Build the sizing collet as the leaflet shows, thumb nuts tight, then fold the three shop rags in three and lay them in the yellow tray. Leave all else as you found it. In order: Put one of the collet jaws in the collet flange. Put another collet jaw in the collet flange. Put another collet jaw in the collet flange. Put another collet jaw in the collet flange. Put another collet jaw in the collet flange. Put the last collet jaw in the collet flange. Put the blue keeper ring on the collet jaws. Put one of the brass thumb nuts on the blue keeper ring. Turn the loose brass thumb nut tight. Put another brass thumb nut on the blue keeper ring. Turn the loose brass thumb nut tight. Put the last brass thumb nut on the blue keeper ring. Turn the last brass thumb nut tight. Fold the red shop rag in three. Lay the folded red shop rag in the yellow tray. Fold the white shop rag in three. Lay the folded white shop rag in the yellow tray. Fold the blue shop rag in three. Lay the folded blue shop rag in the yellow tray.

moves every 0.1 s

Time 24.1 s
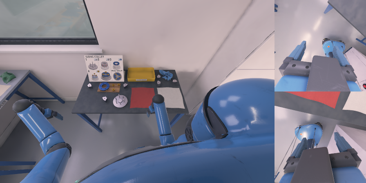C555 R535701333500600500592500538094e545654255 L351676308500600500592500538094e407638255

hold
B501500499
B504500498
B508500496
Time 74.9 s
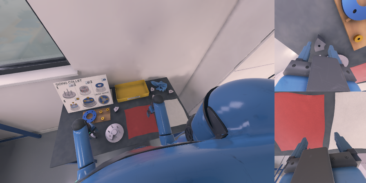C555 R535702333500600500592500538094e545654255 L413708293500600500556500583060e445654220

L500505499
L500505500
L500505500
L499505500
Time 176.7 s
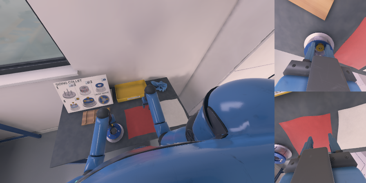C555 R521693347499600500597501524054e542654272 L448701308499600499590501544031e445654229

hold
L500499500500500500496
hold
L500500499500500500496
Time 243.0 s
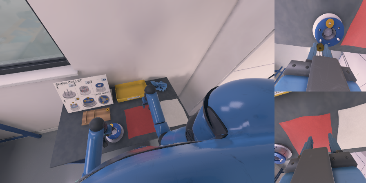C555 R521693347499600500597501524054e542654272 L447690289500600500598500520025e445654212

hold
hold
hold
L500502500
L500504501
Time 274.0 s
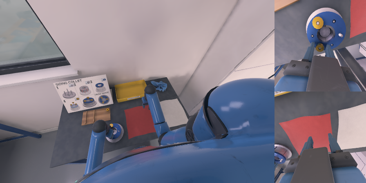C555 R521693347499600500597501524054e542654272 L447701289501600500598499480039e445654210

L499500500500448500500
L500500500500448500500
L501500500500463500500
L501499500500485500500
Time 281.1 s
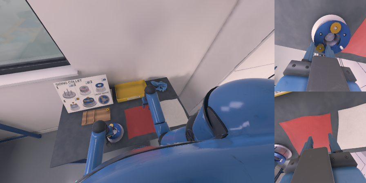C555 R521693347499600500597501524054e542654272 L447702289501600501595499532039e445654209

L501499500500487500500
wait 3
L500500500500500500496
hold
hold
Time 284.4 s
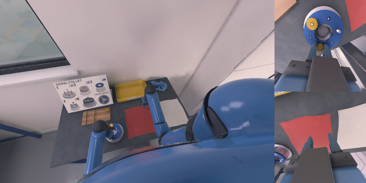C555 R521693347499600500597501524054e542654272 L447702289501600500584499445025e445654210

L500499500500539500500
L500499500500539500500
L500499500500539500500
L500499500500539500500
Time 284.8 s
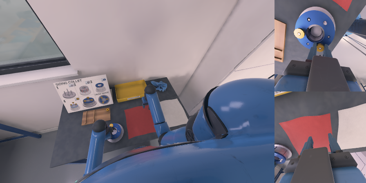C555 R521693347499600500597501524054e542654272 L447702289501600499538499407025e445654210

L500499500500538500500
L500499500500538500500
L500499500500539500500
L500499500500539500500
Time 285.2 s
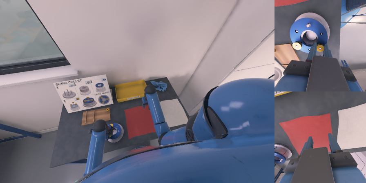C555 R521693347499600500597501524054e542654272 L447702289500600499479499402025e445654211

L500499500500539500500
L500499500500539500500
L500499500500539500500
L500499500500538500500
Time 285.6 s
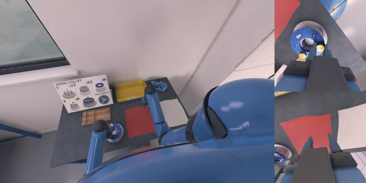C555 R521693347499600500597501524054e542654272 L447702289500600499428499431025e445654211

L500499500500532500500
L500499500500517500500
L500499500500505500500
hold
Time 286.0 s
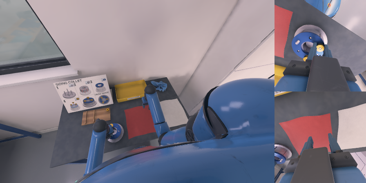C555 R521693347499600500597501524054e542654272 L447702289499600499414499449025e445654211

hold
L500500500500500500514
hold
hold
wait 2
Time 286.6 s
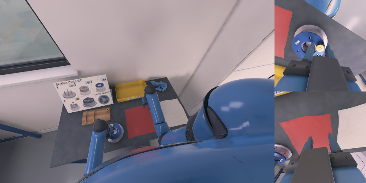C555 R521693347499600500597501524054e542654272 L447702289499600499414499449039e445654211

hold
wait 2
L500499499500492500500
L500499499500471500500
L500500500500454500500
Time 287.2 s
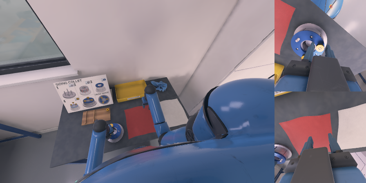C555 R521693347499600500597501524054e542654272 L447702289499600499420499439039e445654210

L500500500500448500500
L500500500500447500500
L501500500500447500500
L501500500500447500500
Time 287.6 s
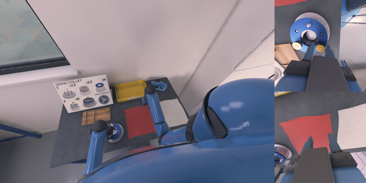C555 R521693347499600500597501524054e542654272 L447702289500600499498499400039e445654210

L500500500500447500500
L500500500500447500500
L500499500500447500500
L500499500500447500500
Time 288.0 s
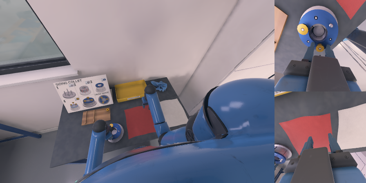C555 R521693347499600500597501524054e542654272 L447702289501600499572499430039e445654210

L500500499500447499500
L500500499500447499500
L500500500500447500500
L500500501500448500500
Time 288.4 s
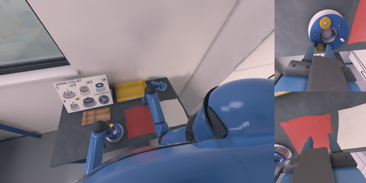C555 R521693347499600500597501524054e542654272 L447702289501600501600499504039e445654210

L500500500500450500500
L499500500500468500500
L499499500500488500500
L500499500
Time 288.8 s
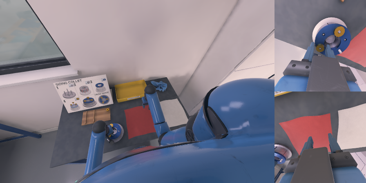C555 R521693347499600500597501524054e542654272 L447702289501600501586499551039e445654209

hold
hold
L500500500500501500496
hold
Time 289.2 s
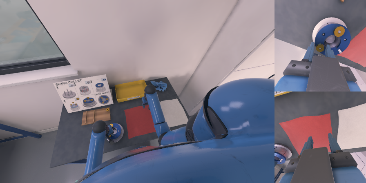C555 R521693347499600500597501524054e542654272 L447702289501600501586499551039e445654209

hold
L500500500500500500496
hold
L501500500500500500496
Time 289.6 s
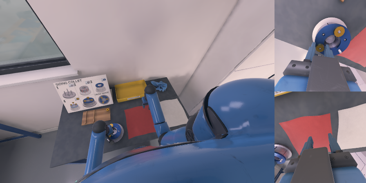C555 R521693347499600500597501524054e542654272 L447702289501600501586499551029e445654209

hold
L500499500500500500496
hold
L500499500500500500496
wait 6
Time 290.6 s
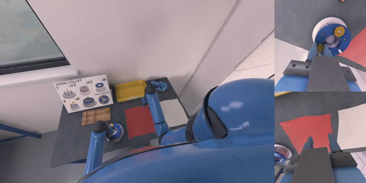C555 R521693347499600500597501524054e542654272 L447702289501600501586499551025e445654209

L500499500500507500500
L500499500500523500500
L500499500500535500500
L500499500500538500500
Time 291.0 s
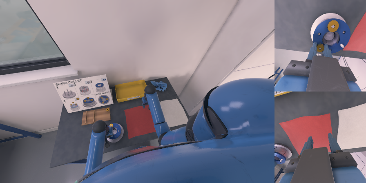C555 R521693347499600500597501524054e542654272 L447702289501600501598499522025e445654210

L500499500500538500500
L500499500500539500500
L500499500500539500500
L500499500500539500500
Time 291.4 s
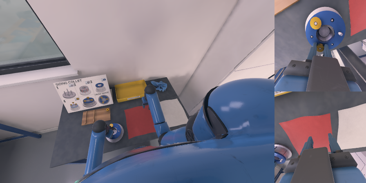C555 R521693347499600500597501524054e542654272 L447702289501600500590499456025e445654210

L500499500500538500500
L500499500500538500500
L500499500500539500500
L500499500500539500500
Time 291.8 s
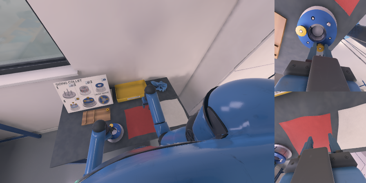C555 R521693347499600500597501524054e542654272 L447702289501600499550499413025e445654210

L500499500500539500500
L500499500500539500500
L500499500500538500500
L500499500500538500500
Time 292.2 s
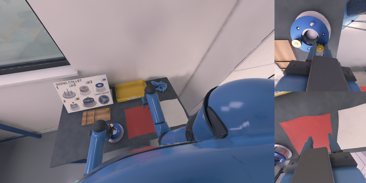C555 R521693347499600500597501524054e542654272 L447702289500600499493499400025e445654211

L500499500500539500500
L500499500500539500500
L500499500500539500500
L500499500500539500500
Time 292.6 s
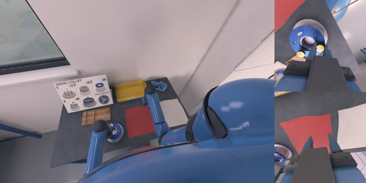C555 R521693347499600500597501524054e542654272 L447702289500600499438499422025e445654211

L500499500500538500500
L500499500500531500500
L500499500500516500500
hold
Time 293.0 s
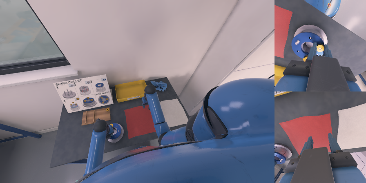C555 R521693347499600500597501524054e542654272 L447702289499600499414499449025e445654211

hold
L500500500500500500514
hold
hold
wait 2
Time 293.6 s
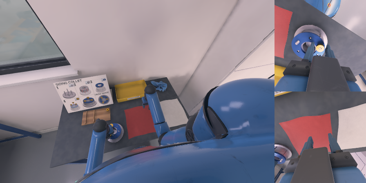C555 R521693347499600500597501524054e542654272 L447702289499600499414499449039e445654211

hold
hold
L500499499500490500500
L500499499500468500500
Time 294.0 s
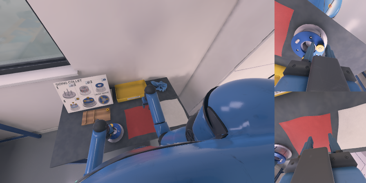C555 R521693347499600500597501524054e542654272 L447702289499600499422499438039e445654211

L500500500500453500500
L500500500500448500500
L501500500500447500500
L501500500500447500500
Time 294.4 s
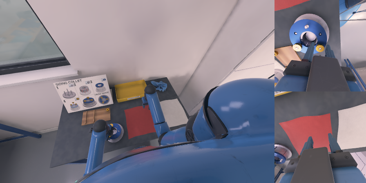C555 R521693347499600500597501524054e542654272 L447702289500600499490499401039e445654211

L500500500500447500500
L500500500500447500500
L500500500500447500500
L500499499500447500500
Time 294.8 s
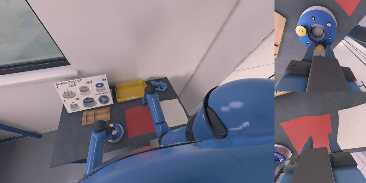C555 R521693347499600500597501524054e542654272 L447702289501600499566499424039e445654210

L500499499500447500500
L500500500500447499500
L500500501500448499500
L499500500500448500500
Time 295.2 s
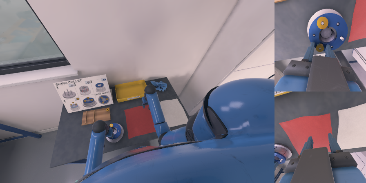C555 R521693347499600500597501524054e542654272 L447702289502600501600498496039e445654210

L499500500500447500500
L500500500500451500500
L501499500500469500500
hold
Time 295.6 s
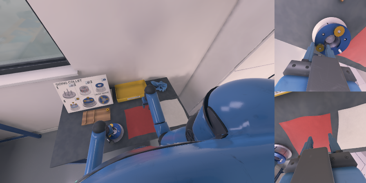C555 R521693347499600500597501524054e542654272 L447702289501600501586499551039e445654209

L500500500
hold
hold
L500500500500500500496
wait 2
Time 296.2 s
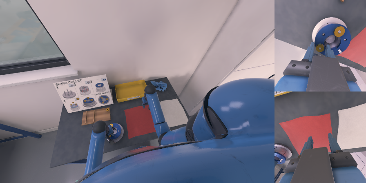C555 R521693347499600500597501524054e542654272 L447702289501600501586499551036e445654209

L500499500500500500496
hold
L500500500500500500496
hold
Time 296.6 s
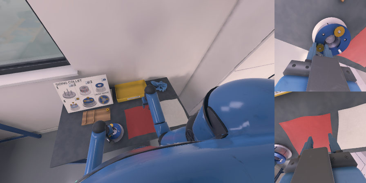C555 R521693347499600500597501524054e542654272 L447702289501600501586499551028e445654209

L500500500500500500496
hold
L500500500500500500496
hold
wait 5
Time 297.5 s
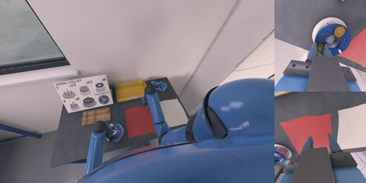C555 R521693347499600500597501524054e542654272 L447702289501600501586499551025e445654209

L500500500500509500500
L500500500500525500500
L500500500500535500500
L500500500500538500500
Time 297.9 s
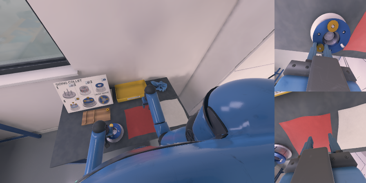C555 R521693347499600500597501524054e542654272 L447702289501600501599499513025e445654209

L500500500500539500500
L500500500500539500500
L500500500500539500500
L500500500500538500500
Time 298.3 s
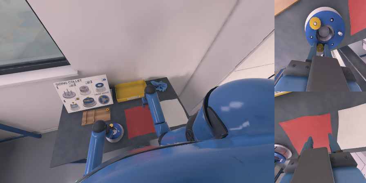C555 R521693347499600500597501524054e542654272 L447702289502600500589499455025e445654210

L500500500500538500500
L500500500500539500500
L500500500500539500500
L500500500500539500500
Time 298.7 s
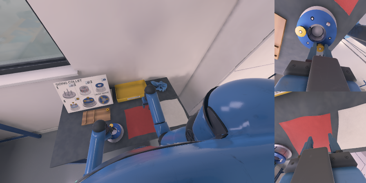C555 R521693347499600500597501524054e542654272 L447702289501600499548499413025e445654210

L500500500500538500500
L500500500500538500500
L500500500500539500500
L500500500500539500500
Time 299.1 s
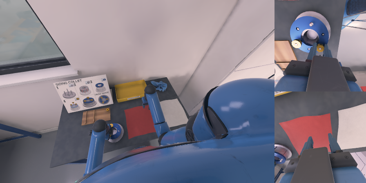C555 R521693347499600500597501524054e542654272 L447702289501600498491499400025e445654211

L500500500500539500500
L500500500500539500500
L500500500500538500500
L500500500500538500500
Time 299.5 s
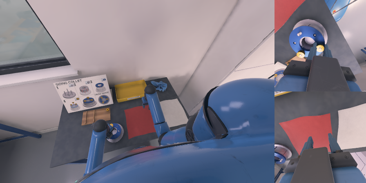C555 R521693347499600500597501524054e542654272 L447702289500600498437499423025e445654211

L500500500500539500500
L500500500500530500500
L500500500500514500500
hold
